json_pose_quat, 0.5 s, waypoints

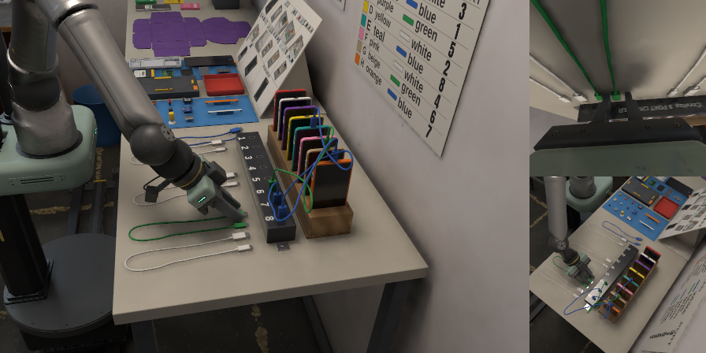R 458 -440 16, 64 -1 -77, 1 100 0, 26. Base. Camera 335 -1148 621, 20 78 -59, 97 -22 4
{"arm": {"position": [0.458, -0.440, 0.016], "rotation": [0.340, 0.005, 0.940, -0.003], "gripper": 0.026}, "base": [0.000, 0.000, 0.000]}

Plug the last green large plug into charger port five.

{"arm": {"gripper": 0.000}}
